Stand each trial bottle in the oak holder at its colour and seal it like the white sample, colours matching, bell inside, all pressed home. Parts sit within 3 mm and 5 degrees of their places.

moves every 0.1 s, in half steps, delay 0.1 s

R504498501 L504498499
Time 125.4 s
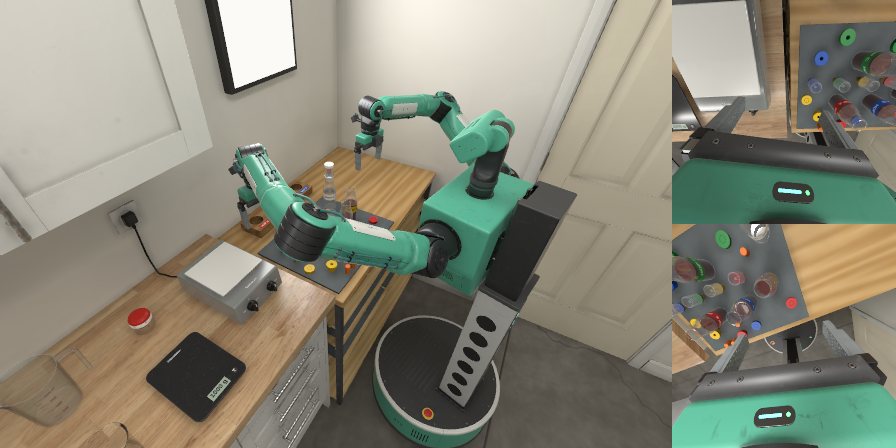C540 R532666534501600500569500572110e609628583 L443671456500600499570500572110e487614373

B495499500
B482496500
L507494498 B467493500
B456491500
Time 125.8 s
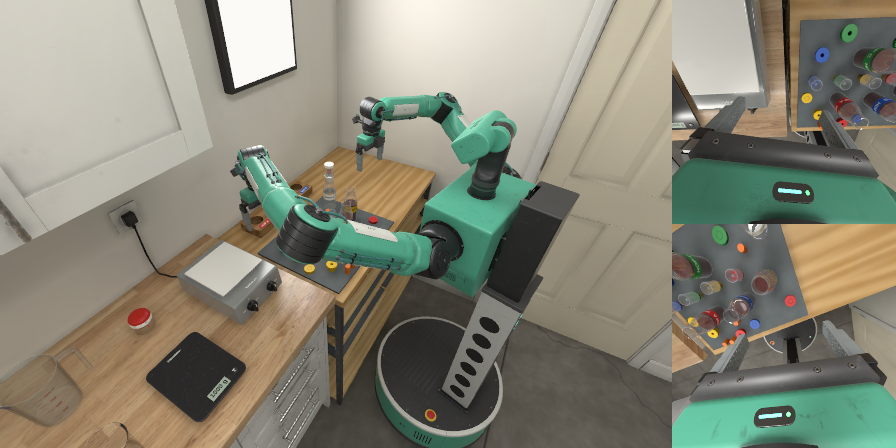C540 R537667531501600500569499572110e616628579 L448672453501600499570500572110e493615369

R512494493 B454490500
B460491500
B473494500
B489498500
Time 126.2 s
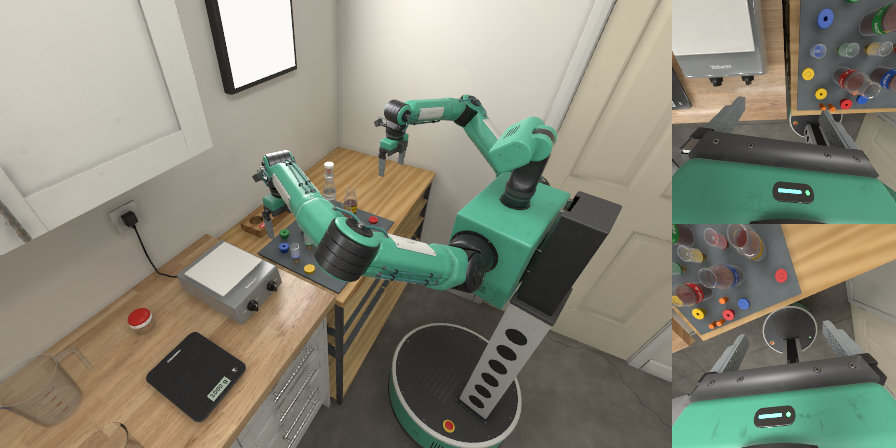C540 R554666520500600500569500572110e629628571 L465670442500600500570500572110e506614361

B499500505
R498500501 B503500513
B503499523
B504499532
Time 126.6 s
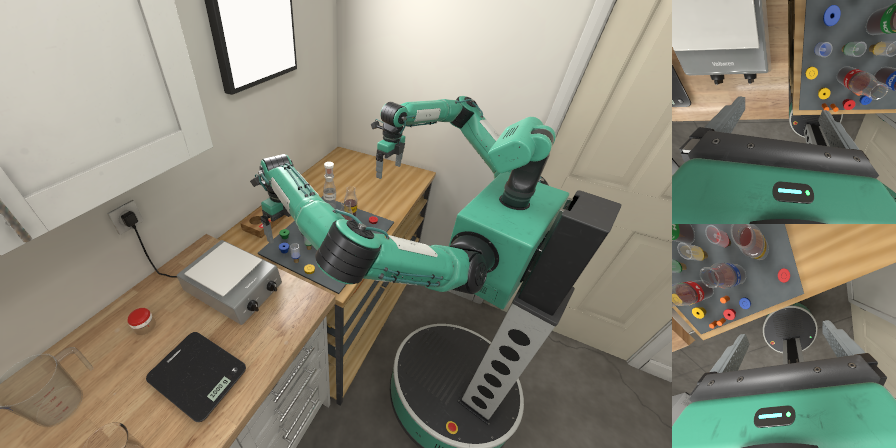C540 R549667519501600500567500574110e628628570 L463672439501600499568500574110e509614358

B505498540
B506498548
B507498555
B509498562
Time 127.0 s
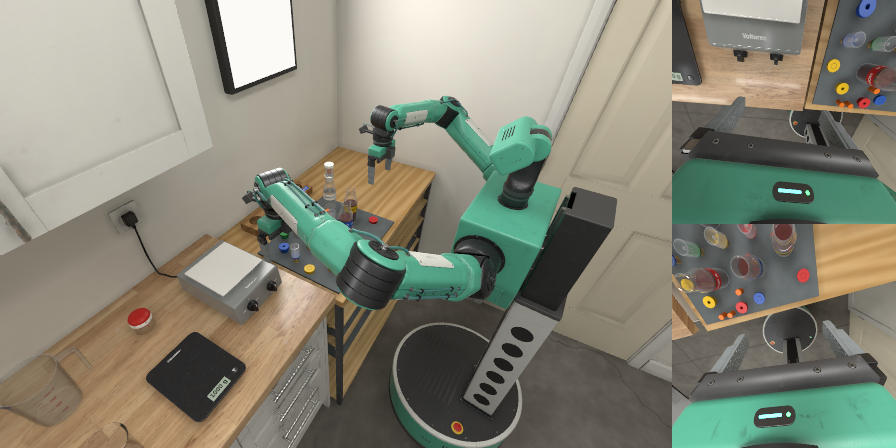C540 R539666509501600500557500582110e610628569 L463671418500600499558500582110e517614345

B509498568
B509498572
B510498576
B511498580
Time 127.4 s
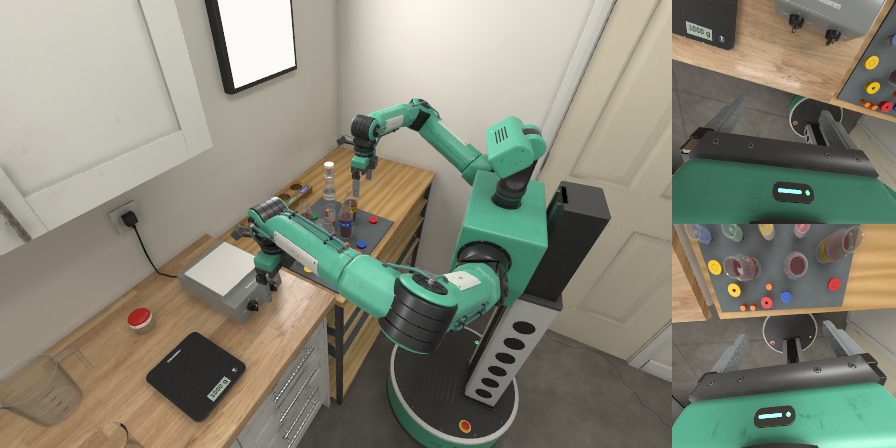C540 R522666489501600500539500592110e581628564 L467671384501600499539500592110e535615325

B510498580
B510498581
B511498580
B511498579
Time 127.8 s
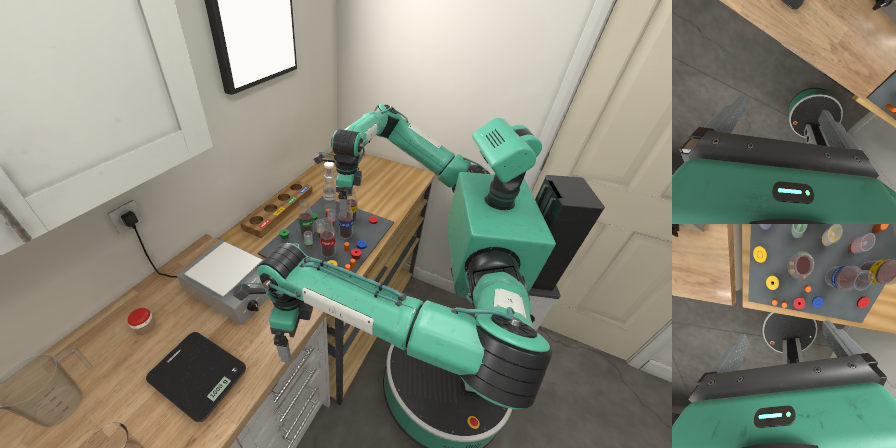C540 R507666459501600500512499599110e539628544 L483671343501600500513500599110e567615303

B510498578
B509498572
B509498568
B508498563
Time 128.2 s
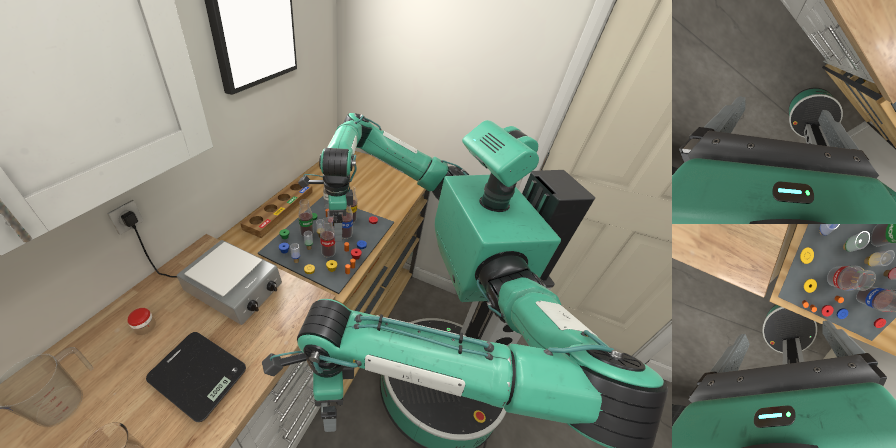C540 R501667435501600501492499600110e519628528 L501671317501600500493500600110e589615295

B507498557
B506499550
B506499543
B504499533
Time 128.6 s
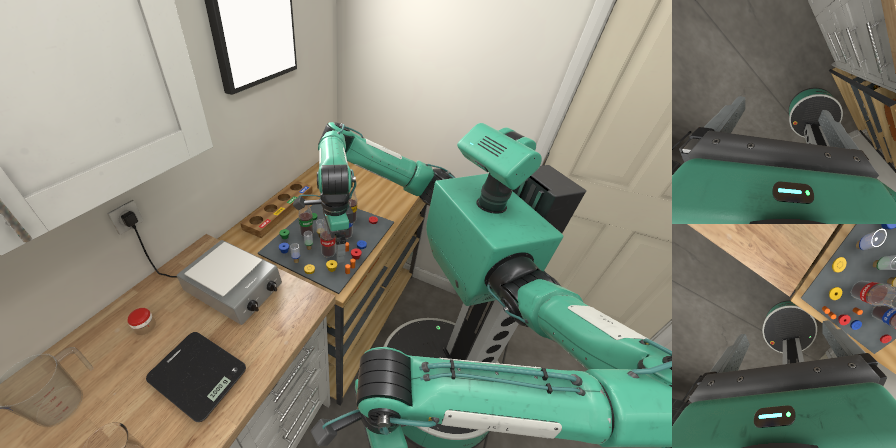C540 R501666414500600501475500597110e502628508 L520671298501600500476500597110e611614291

B503499525
B502499516
hold
hold
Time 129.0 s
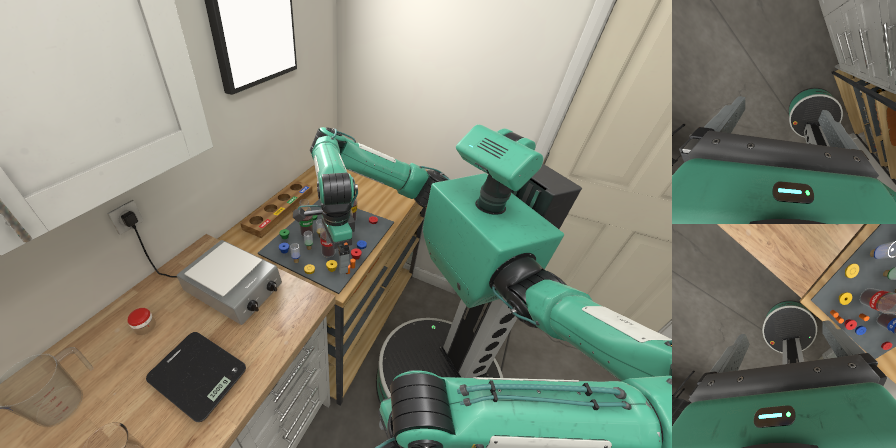C540 R502666406500600501469499595110e495628498 L528671291501600500470500595110e622614291

hold
hold
hold
R501494502 L501494502
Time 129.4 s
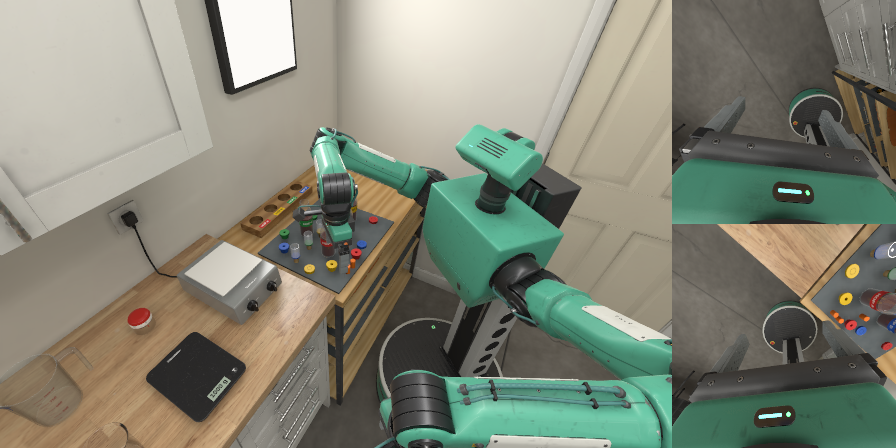C540 R502666407500600501469500595110e495628498 L528671292501600500470500595110e622614291

R501488504e499492498 L501486502e494488500
R501480504e499482498 L501478504e494478500
R503472503e499474498 L503470505e494472500
R503464503e499468498 L503464503e494466500
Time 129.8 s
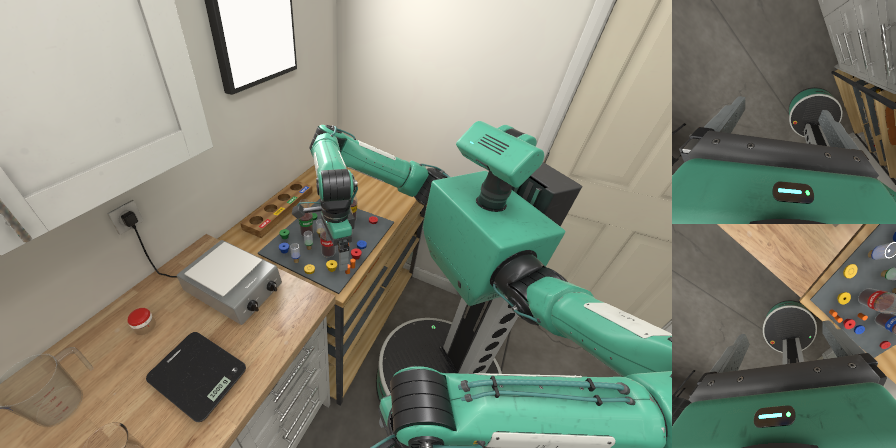C540 R501663407500600501469500595110e495626498 L528668292501600500470500595110e622612291

R501458502e499462498 L501456502e494460500
R501452502e499458498 L501450502e493456502
R501448502e501456496 L501448502e495454503
R501450502e501458496 L501450502e495456503
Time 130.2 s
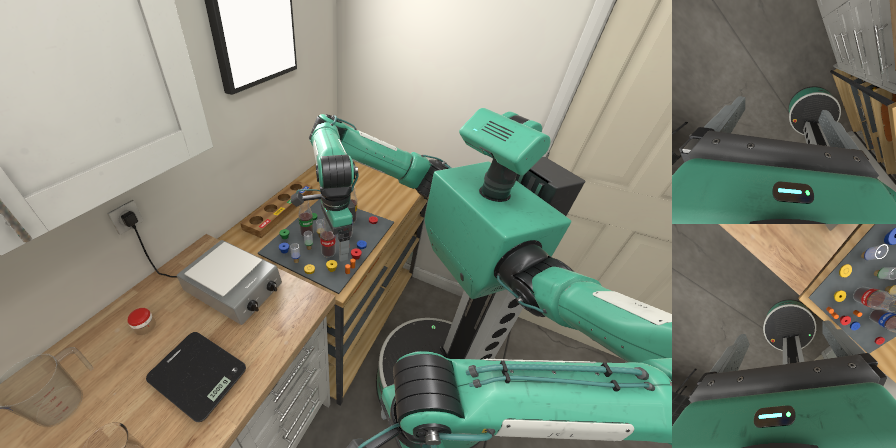C540 R501654407500600501469500595110e495617498 L528658292501600500470500595110e622604291

R503456505e499462498 L503456503e494460500
R503458505e499462498 L501458502e494458500
R501458502e499460498 L501456504e494456500
R501458502e499460498 L501456504e494458500
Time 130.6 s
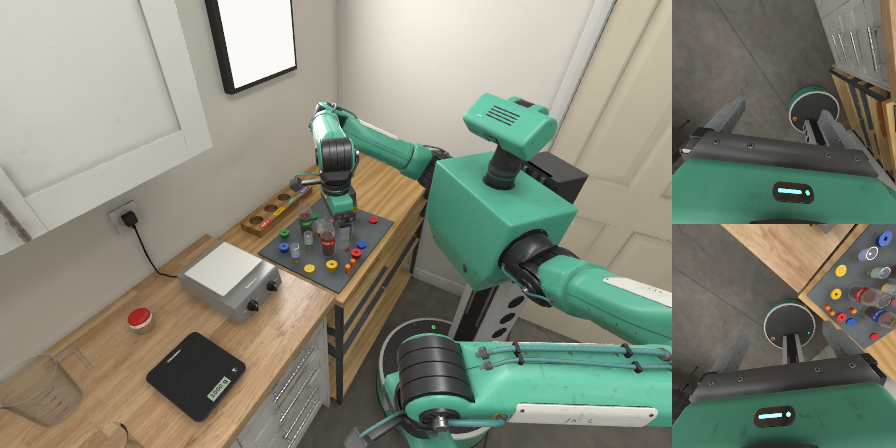C540 R501643407500600501469500595110e495605498 L528648292501600500470500595110e622592291

R501456502e499460498 L503456503e494458500
R501454502e499458498 L503452503e494456500
R503454505e499458498 L501452502e493456502
R503458505e499462498 L501456502e493458502
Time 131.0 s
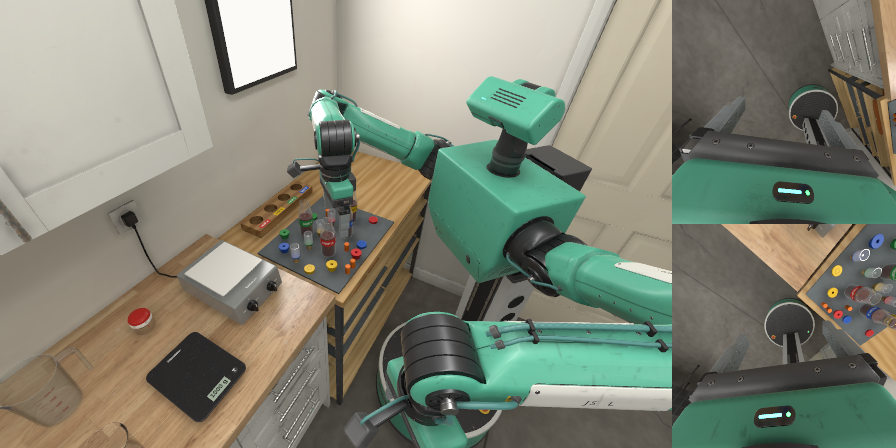C540 R502633407500600501469500595110e495596498 L528638291501600500470500595110e622583291

R501460502e499464498 L501460504e494460500
R501460502e499462498 L501460504e494460500
R501460502e499462498 L501460502e494460500
R501458504e499462498 L503456503e494458500
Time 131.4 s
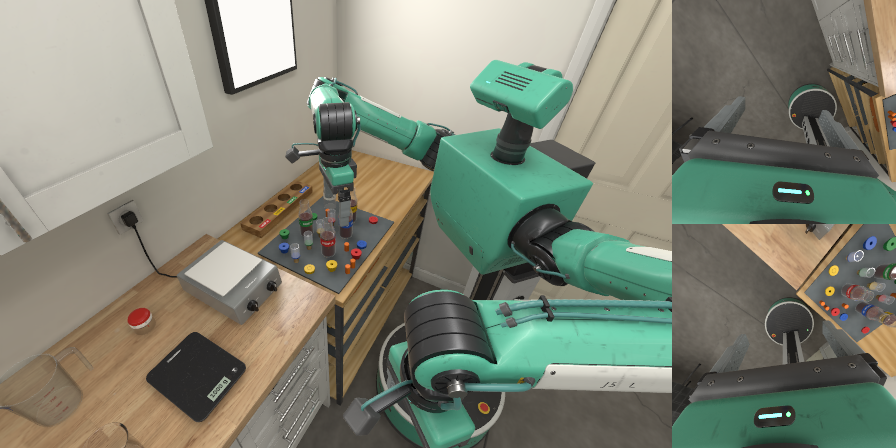C540 R501626407500600501469500595110e495589498 L528631292501600500470500595110e622576291

R503458505e499462498 L503456503e494458500
R503456503e499460498 L503454505e494458500
R501456502e499460496 L501456504e493458502
R501458502e499462498 L501458502e493460502
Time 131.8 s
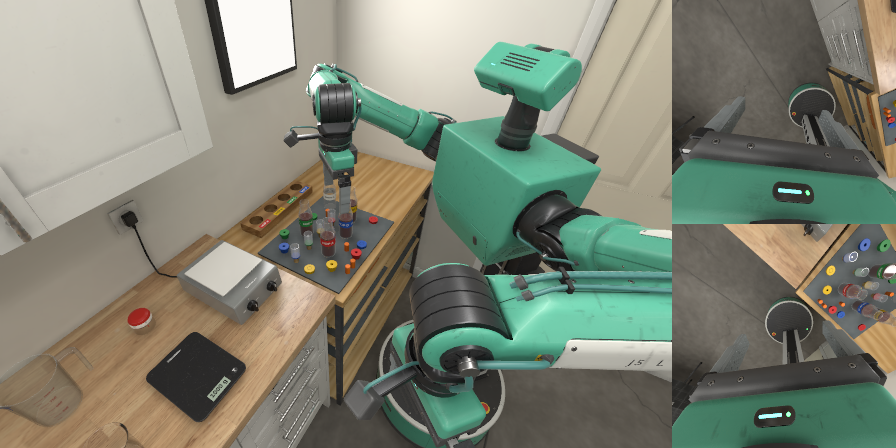C540 R501617407500600501469500595110e495580498 L528621292501600500470500595110e622567291

R501460504e499464498 L501458502e494460500
R503458505e499462498 L503458503e494458500
R503458503e499462498 L503458503e494458500
R503460503e499462498 L503458505e494460500
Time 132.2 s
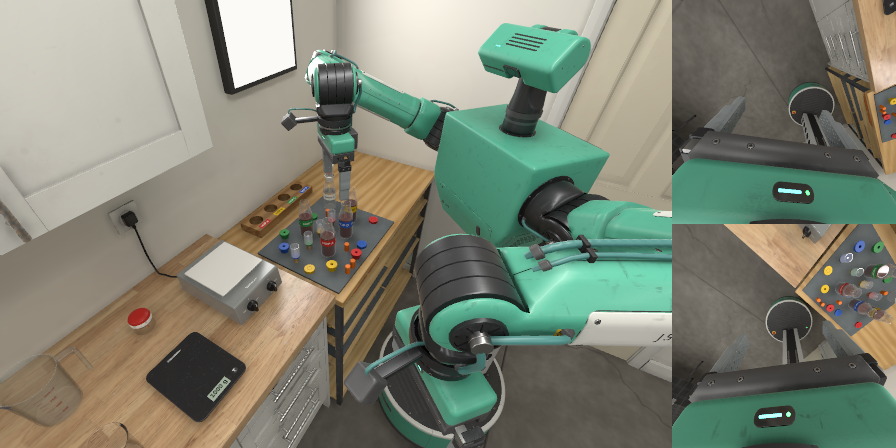C540 R501608407500600501469500595110e495572498 L528613291501600500470500595110e622558291

R501458502e499462498 L501456504e492458500
R501456504e499460498 L501456502e492456500
R501456504e499460498 L501454502e493456502
R501456504e499460498 L503454505e493458502
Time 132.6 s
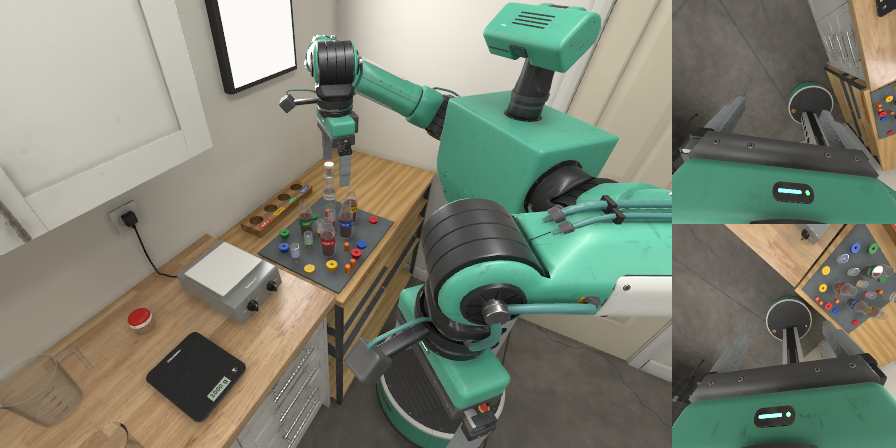C540 R501599407500600501469500595110e495563498 L528604291501600500470500595110e622549291

R503460503e499462498 L503460505e494460500
R503468503e497466497 L503468503e492462498
R503478503e496474499 L501476502e492470498
R501486504 L501486502e492482500
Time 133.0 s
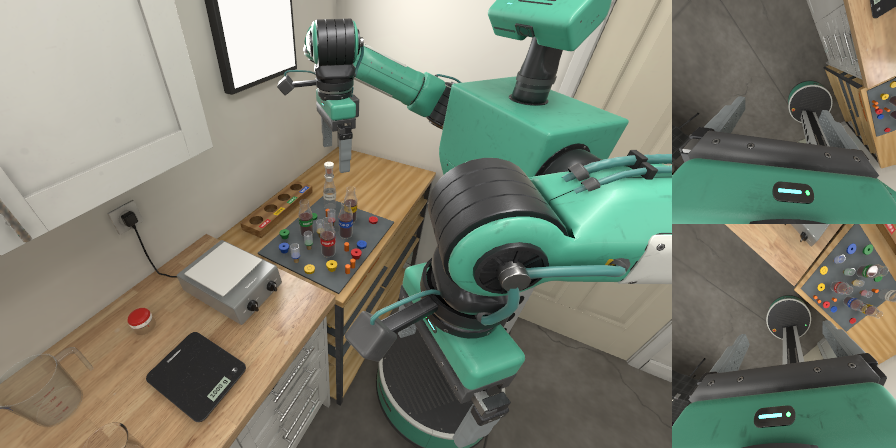C540 R502591407500600501469499595110e495554498 L528596292501600500470500595110e622540291

hold
hold
L503494505
R503496503
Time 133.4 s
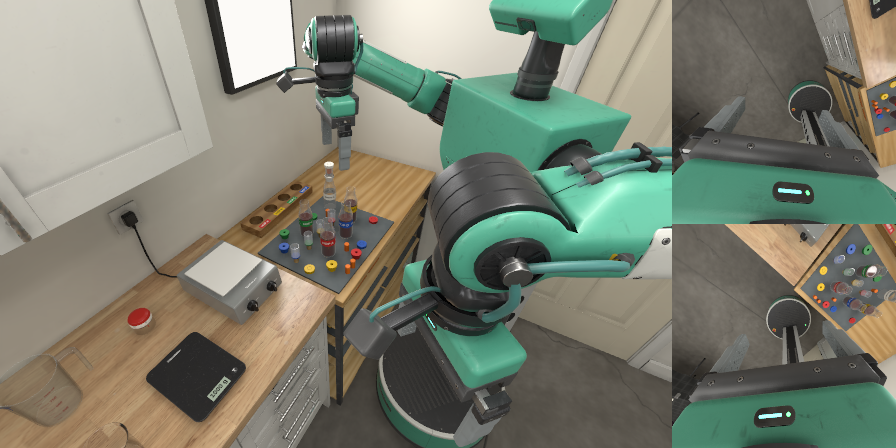C540 R501590407500600501469500595110e495552498 L528596291501600500470500595110e622538291

hold
hold
R500500506
R495506511498502499500
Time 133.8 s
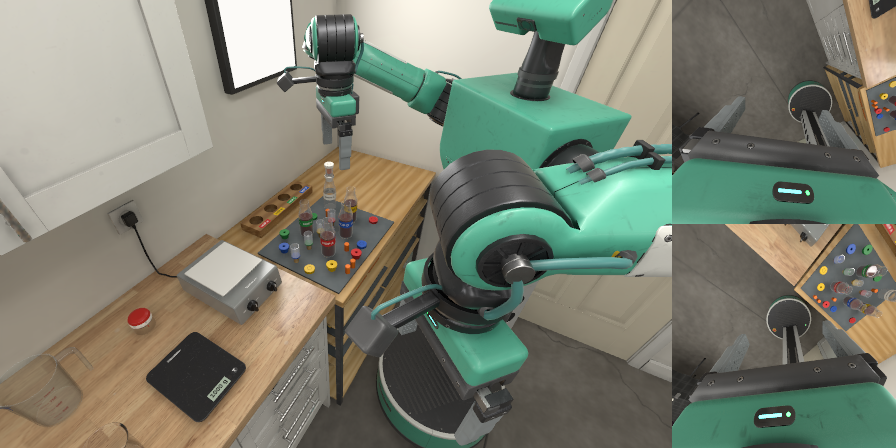C540 R501590407500600501469500595110e495552498 L528595292501600500470500595110e622538291

R488514519496506499500
R481520530497508497500e489532530
R476528539495510496500e487542538
R472538546493514496500e489548551
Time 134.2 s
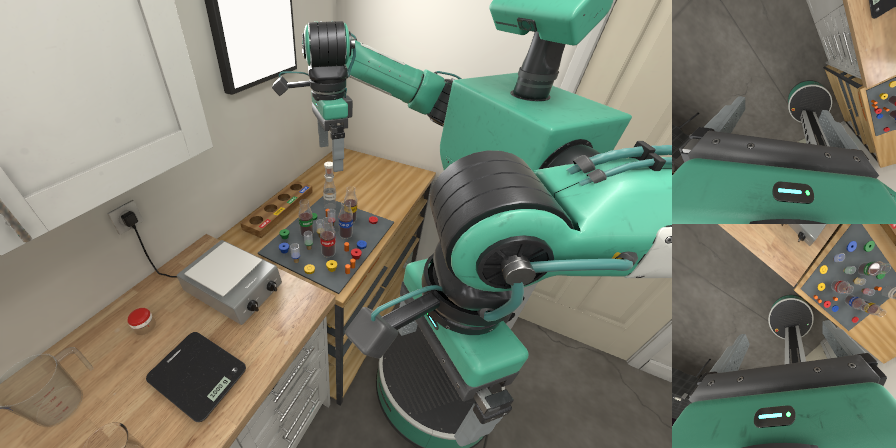C540 R498594411502600498473502596110e494555503 L528595292501600500470500595110e622538291

R472546554493516496500e493552560
R469554564493518496500e496560570
R471562571493522494500e501566575
R473568578493524494500e509570584
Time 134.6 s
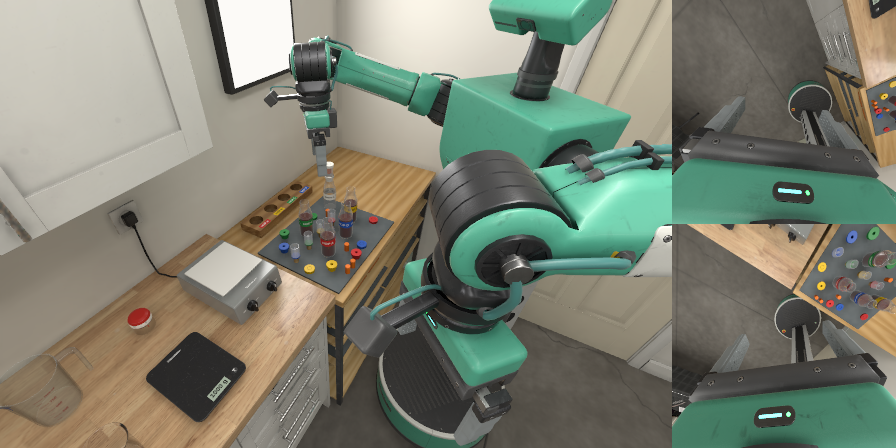C540 R491605423505600492486508599110e492567516 L528595292501600500470500595110e622538291

R476574585493524496500e518574589
R482580593495526496500e529576596
R489582597497528495500e539568597
R498580601497530495500e551562598
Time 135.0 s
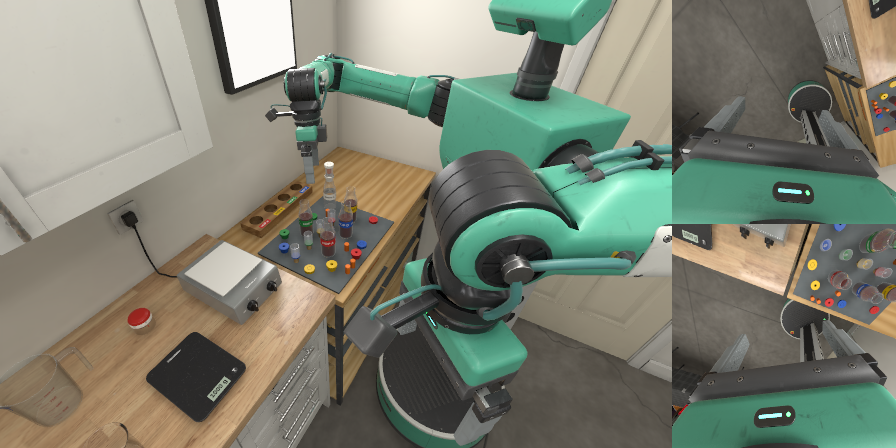C540 R486622441507599487506513599110e497583537 L528595292501600500470500595110e622538291

R507582606499530496500e560556596
R515578606502528499500e569548591
R524574605502528499500e576542584
R532570605504528499500e582528582
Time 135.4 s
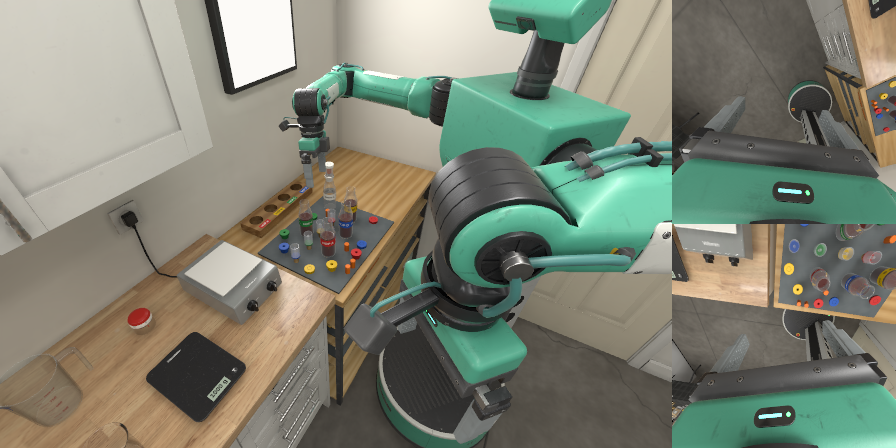C540 R487640464506599485528513595110e510595558 L528595292501600500470500595110e622538291

R537564602506528500500e585518574
R541552595508526500500e582506563 L502496501
R546546592508524500500e584498555
R546538584508522500500e581490551
